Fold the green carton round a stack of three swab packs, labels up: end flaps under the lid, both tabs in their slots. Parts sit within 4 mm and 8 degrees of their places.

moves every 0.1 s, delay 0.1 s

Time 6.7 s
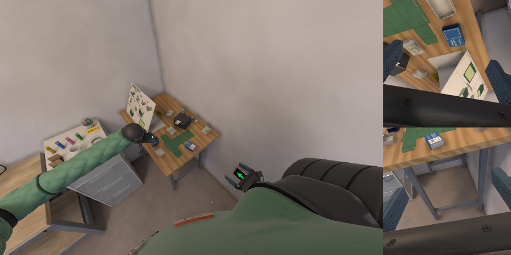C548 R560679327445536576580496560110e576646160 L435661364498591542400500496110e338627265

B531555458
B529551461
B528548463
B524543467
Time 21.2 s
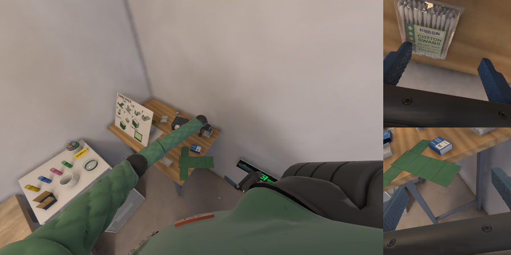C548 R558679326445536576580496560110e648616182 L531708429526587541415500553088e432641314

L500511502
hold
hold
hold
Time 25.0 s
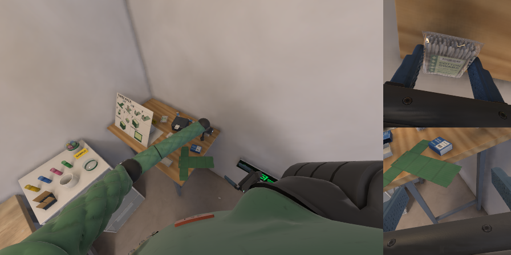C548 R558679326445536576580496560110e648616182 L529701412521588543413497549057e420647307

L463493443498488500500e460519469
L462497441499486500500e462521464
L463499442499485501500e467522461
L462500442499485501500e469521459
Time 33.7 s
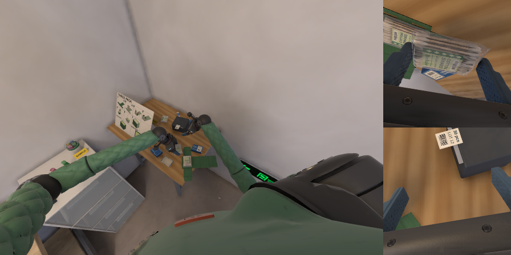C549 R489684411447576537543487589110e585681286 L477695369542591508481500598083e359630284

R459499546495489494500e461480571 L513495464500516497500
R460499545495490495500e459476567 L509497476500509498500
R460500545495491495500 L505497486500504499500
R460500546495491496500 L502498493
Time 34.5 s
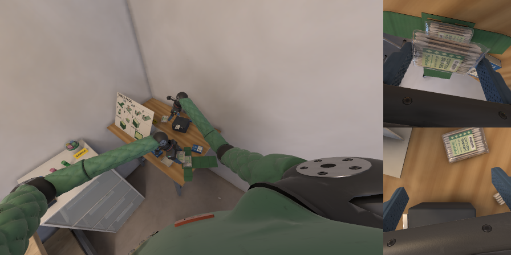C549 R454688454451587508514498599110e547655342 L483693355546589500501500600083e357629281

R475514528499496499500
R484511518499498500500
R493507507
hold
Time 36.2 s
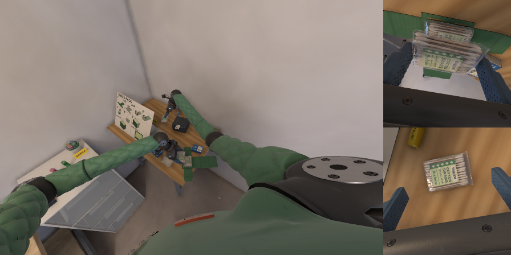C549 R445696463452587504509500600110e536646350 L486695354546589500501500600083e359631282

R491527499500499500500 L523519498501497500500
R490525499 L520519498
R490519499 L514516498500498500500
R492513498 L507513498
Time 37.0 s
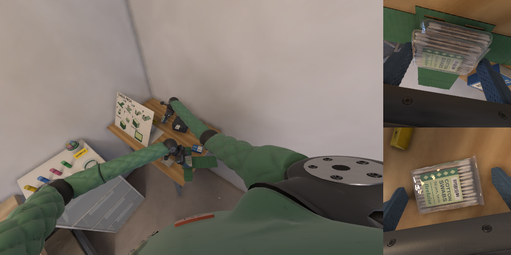C549 R440711464452587504508500600110e528643351 L495707354546589502496500600083e367638282

hold
R501497498500500500468 L500499499500500500527
hold
hold
R500498499
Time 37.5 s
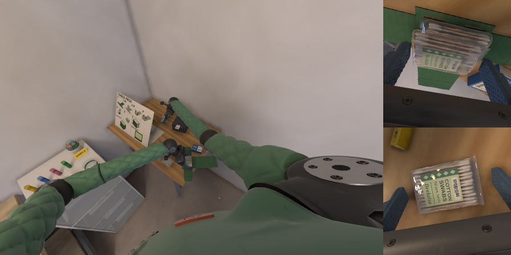C549 R440711463452587504508500600096e528643351 L495707354546589502496500600110e367638282

hold
hold
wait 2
L500497499
L499490498
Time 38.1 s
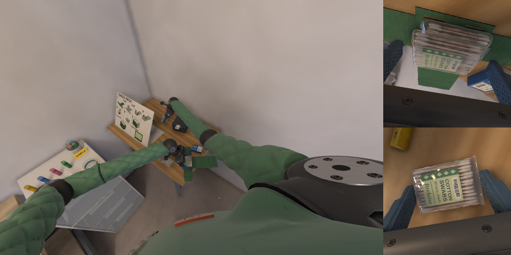C549 R439711464452587504508500600083e527643351 L495707354546589502496500600110e367638282

L495481497
L485470490500499501500
R500496498 L474463482500496501500
R500489498 L465463475500491501500
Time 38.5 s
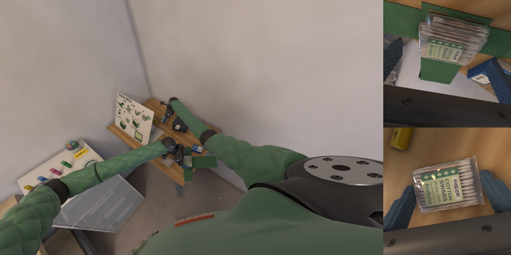C549 R439711463452587504508501600083e527643350 L490698351545589502495500600110e359634279

R501478497 L459467470499487502500
R504462493 L456471467499483502500e461484461
R508451486 L455473466499480502500
R516453473500499500500 L455474465499479501500
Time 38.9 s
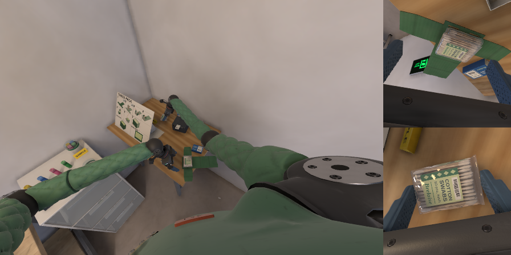C549 R440703462452588504509500600083e531645350 L476686341543590509478500598110e347629267

R523462460e531522484 L456475466500480501500
R530475451499498500500e537526477 L458477469500483501500
R532485447e536526473 L465480473500486500500
R532494446499498501500 L474485480500491500500
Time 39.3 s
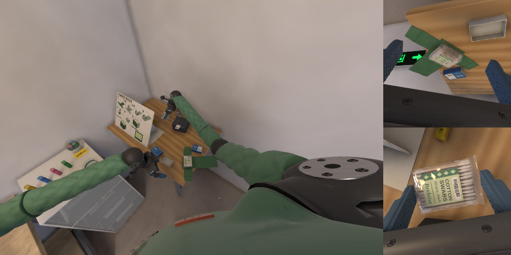C549 R449686448452588504507499600083e546656341 L456675328537591521451500587110e332622246

R533498444499497500500 L482489486500495500500
R533500444499497500500 L492494493
R533501445499498500500e536519466
R534501443499498500500e538517465
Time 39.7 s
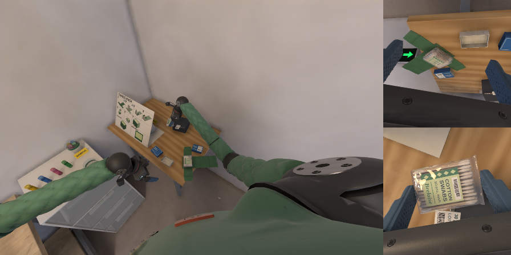C549 R461685425452588503504499600083e562668326 L447671322535590525443500582110e326617236

R533500444499497500500e536514465
R533500443e536512463 L501499499
R533500442499498500500
R533500443499497500500
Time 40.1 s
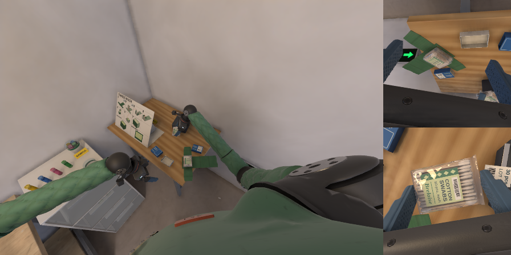C549 R476685398452588501502499600083e584676304 L447671322535590524443500582110e326617235

R533501444
R533503444499498500500
R533504443e539500457
R532505446500498500500
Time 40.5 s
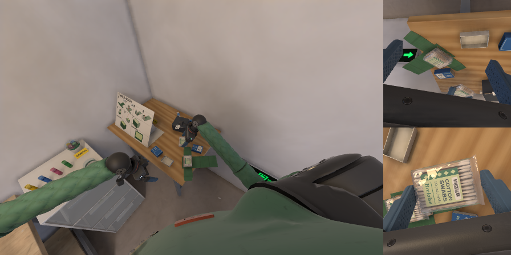C548 R487685378452588500499500600083e595678291 L447671323535590524443500582110e325617236

R529507450
R523508462
R515507476499499500500
R507504488
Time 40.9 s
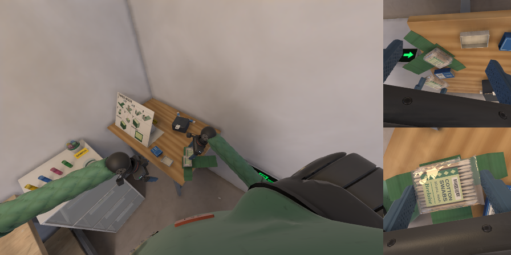C548 R499688359452588499498499600083e609676272 L446671323535590524443500582110e325617237

hold
hold
hold
hold
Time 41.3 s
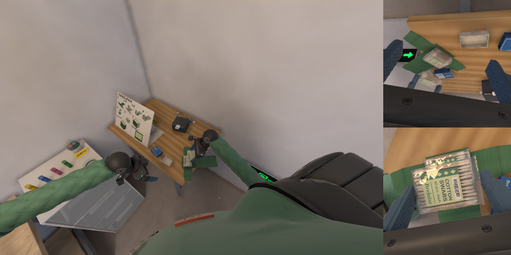C548 R500689356452588498497500600083e612675270 L446671323535590524443500582110e325617236

hold
R502498498 L502499498
L502499498
hold
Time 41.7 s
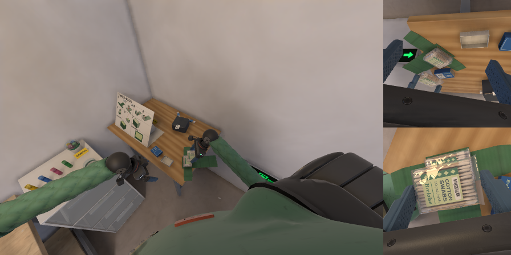C548 R500689355452588498497500600083e612675270 L447671323535590524443500582110e325617237

hold
hold
R496505499
R491511499
R486516499
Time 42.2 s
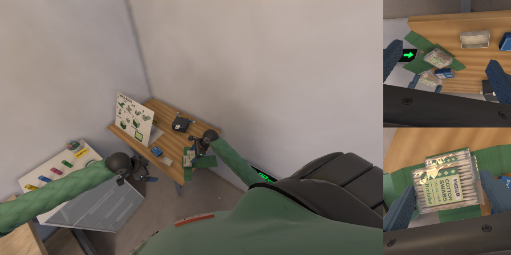C548 R500690355452588498497500600083e611675269 L447671323535590524443500582110e325617237

R484518500
R488518500501499501500
R493516499
R498512499500500500500
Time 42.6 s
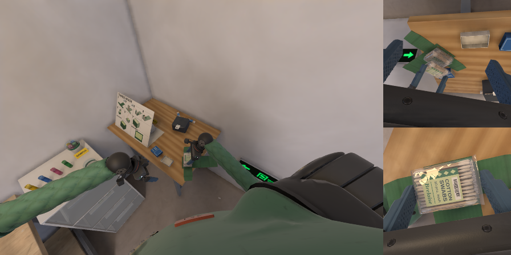C548 R494699356452587498496500600083e607678268 L447671323535590524443500582110e326617237

R501508499
hold
hold
hold
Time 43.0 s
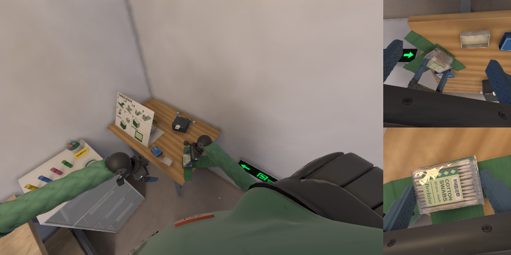C548 R493702356452588498496500600083e606678268 L447671323535590524443500582110e325617237

hold
hold
R500499500
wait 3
R501499500500500500527
hold
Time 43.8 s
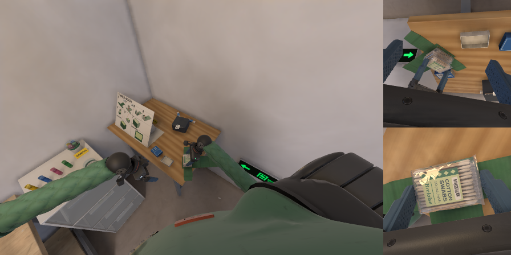C548 R493702356452588498496500600083e606678268 L447671323535590524443500582110e325617237

hold
hold
R501499499
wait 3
R502494499
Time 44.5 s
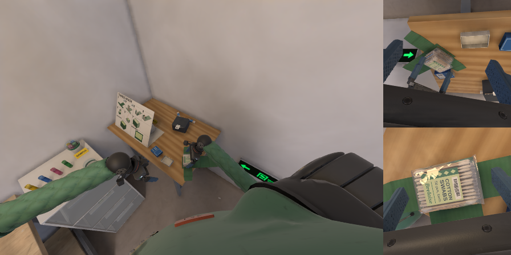C548 R493702356452588498496500600110e606678268 L447671323535590524443500582110e325617237

R504486498
R504479491502498500500
R504475478504493498500e512494505
R503480469507484495500e519490513 L504500503
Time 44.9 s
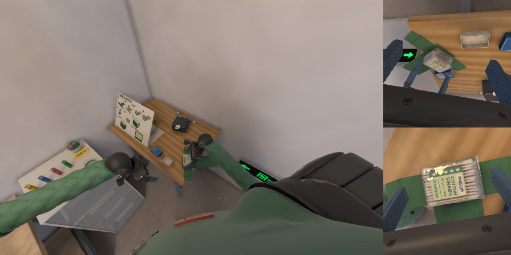C548 R494696353452588498494499600110e607678268 L447671323535590524443500582110e325617236

R503488467512473491500e524485525 L509503511500500501500
R502497470514466489500e522483535 L515507520499507503500
R502501473514462489500e518483541 L519509526499518507500
R501503475512461489500e513484543 L520510529498529510500
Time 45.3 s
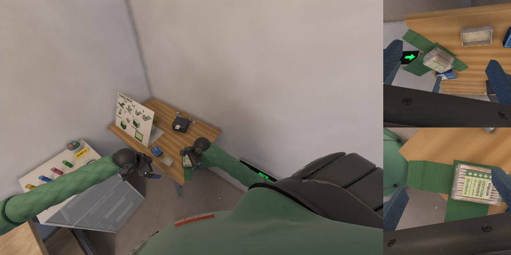C548 R494692341466594498454485588110e617672277 L451673329534592521449499586110e328620244

R502503475510460488500 L519510527497537512500
R502503474508460488500 L518509524495542511500
R502504473506459488500 L517508520494544509500
R501506473504462490500 L515507518493544506500
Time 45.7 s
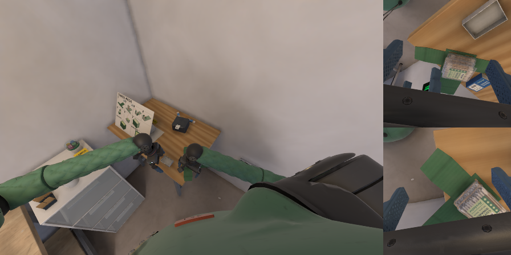C549 R494694329484599497412487545110e621665292 L459678339525597499503500600110e338616269

R500507474503466491500 L514506518492545503500
R499507478501474493500 L514506519491545499500
R499506484500483495500 L514506519489544497500
R499505490500490497500 L514506520488544494500
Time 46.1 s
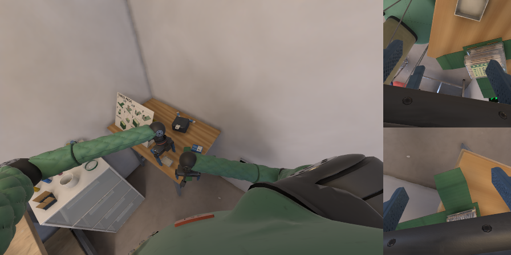C549 R495697320498600497400498502110e619662303 L465682347514596474563512577110e351611292

L515506521487543491500
R500499498 L515507521487539490500
L516506522487535489500e548500535
L514505520490526490500
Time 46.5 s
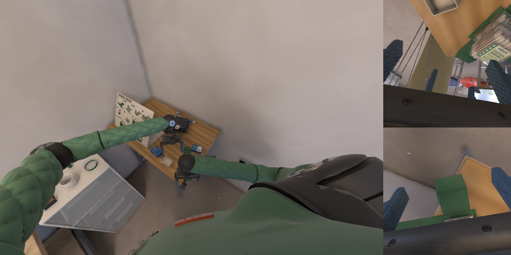C549 R494698318500600497400500496110e618662304 L471685357502587450596511524110e369610308

R499499498 L510503515494517493500
L506502507496510496500
L501500502
hold
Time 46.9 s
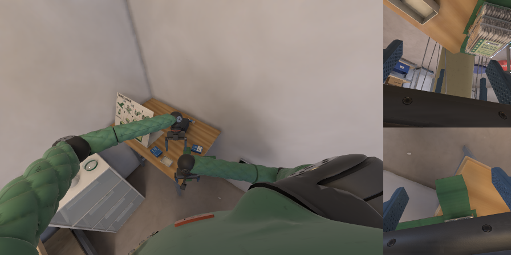C549 R494698317500600497400500496110e617662303 L475687362497581442600504501110e381611316

hold
hold
hold
hold
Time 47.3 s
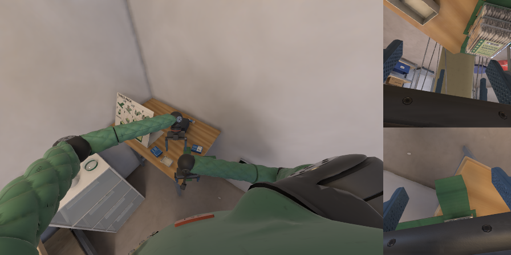C549 R494698318500600497400500496110e617662304 L475687363497582442600504501110e382611316

R499499498 L499499499
hold
hold
R499499499
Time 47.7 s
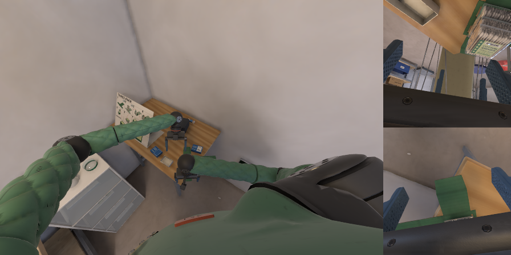C549 R494698317500600497400500496110e617662304 L475687363497582442600504501110e381611316

hold
R499499499500500500460 L499500498
R500499499500500500460 L499505494
R500499499500500500460 L500511488
R499499498500500499460 L500516483
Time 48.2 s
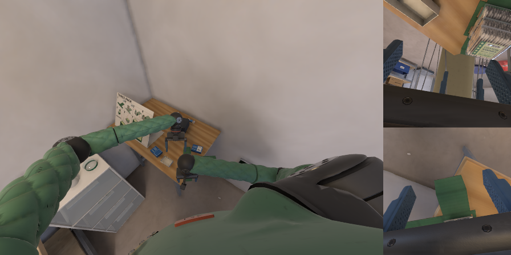C549 R494699318500600497400500496078e617662304 L475689361497582442600504501110e381612316

R499500498500500499460 L499519481
R501507499500500500460 L499517486
R503516499500500500460 L500513494
R504524499500500500460e505498499 L500509499
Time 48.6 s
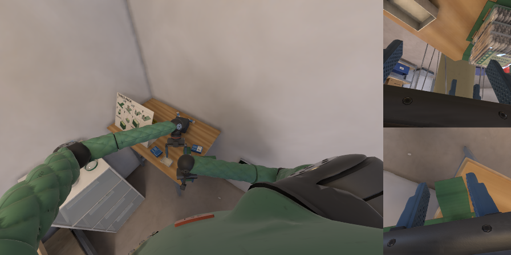C549 R495702318500600496400500496030e618662303 L475697356497582442600504501110e381617313

R504526500501500500471 L500507499
R503522500
R501516499500499500500 L499502498501500500500
R500512500
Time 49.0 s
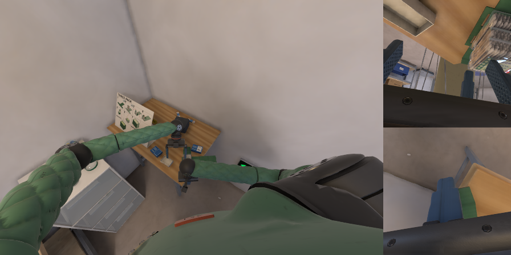C549 R496712318500600497400500496000e619662301 L475699356498582442600503501110e381618312

R499508500500500500500
R499504502
R500501504
R500498504
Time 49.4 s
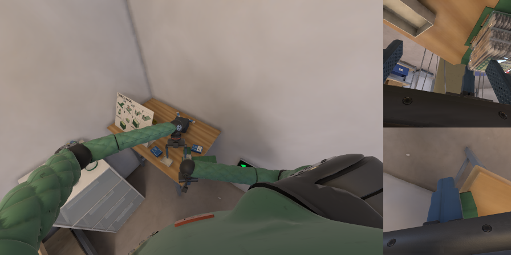C549 R496715319500600496400500496000e619662301 L475699356499582443600502501110e381618312

R499497502
R499497502
hold
hold
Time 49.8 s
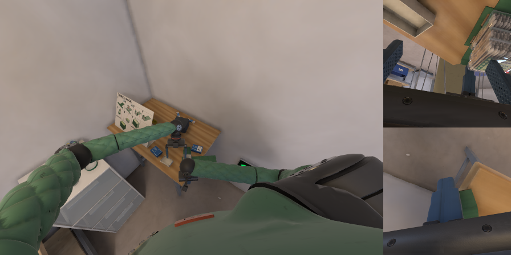C549 R496714320500600496400500496000e619662302 L475699356499582443600502501110e381618312

R499498501
R499497502
hold
R499495501
R499492501502500500500
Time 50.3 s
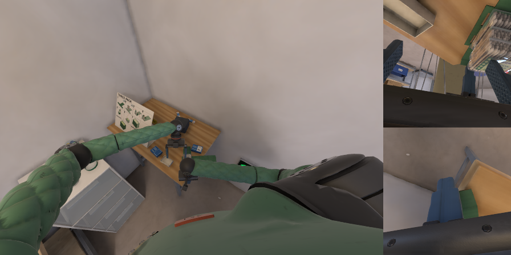C549 R496714320500600496400500496000e619662302 L475699356499582443600502501110e381618312

R499490501503500500500
R500489502504500500500
R499487503504500500500
R499485504504500500500
